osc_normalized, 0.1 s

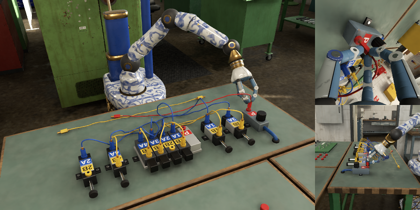R 616 368 96, 68 -2 -73, 73 1 68, 11, tips 0 -17 147, 10 7 145, -9 6 146. Base. Camera 1383 -368 701, -79 31 -53, 39 92 -3

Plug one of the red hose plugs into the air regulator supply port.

[-0.005, 0.000, -0.027, 0.000, 0.000, 0.000, 1.00, 0.000, 0.000, 0.000, 0.000, 0.000, 0.000, 0.000, 0.000, 0.000, 0.000, 0.000, 0.000]
